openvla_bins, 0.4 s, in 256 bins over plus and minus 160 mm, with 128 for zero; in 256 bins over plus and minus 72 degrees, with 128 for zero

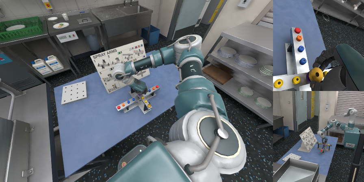R 23 4 638, 2 56 83, 100 5 -6, 25, tips 14 26 124, 24 65 125, 6 67 125, -10 43 56, -22 42 51. Base. Head -35 54. Camera 649, 0 -58 -81

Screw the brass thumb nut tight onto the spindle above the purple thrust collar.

128 128 128 128 175 196 28 129 128 128 128 128 128 128 128 128 128 128 128 128 128 128 128 128 128 128 128
